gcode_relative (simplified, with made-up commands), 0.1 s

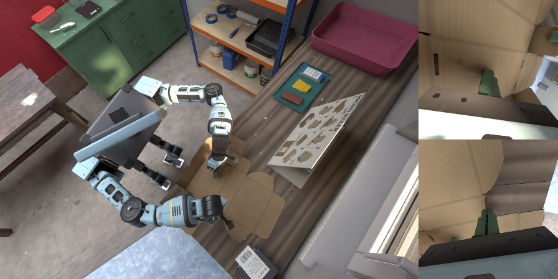R 681 -147 880, 0 0 -100, -10 -100 0, 2. L 594 5 836, 8 -54 -84, -14 -84 53, 0. Base. Camera 786 -182 1841, -28 32 -91, 88 45 -12

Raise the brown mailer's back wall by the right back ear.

T1 G91 G1 X0.0 Y0.0 Z0.0 A0.0 B0.0 C0.0 S0.0
